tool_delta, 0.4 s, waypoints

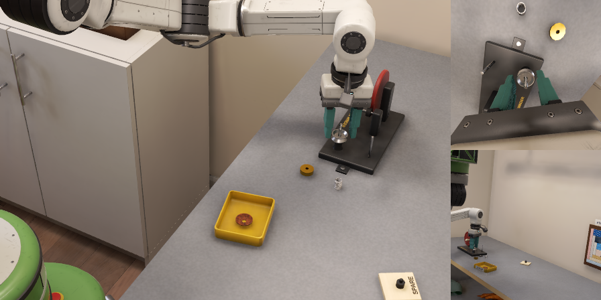R 243 853 1124, 0 100 0, -100 0 -1, 40. Base. Camera 914, 1 63 78, 100 -1 0

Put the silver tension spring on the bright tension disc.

R512501461500500500500 B500500500
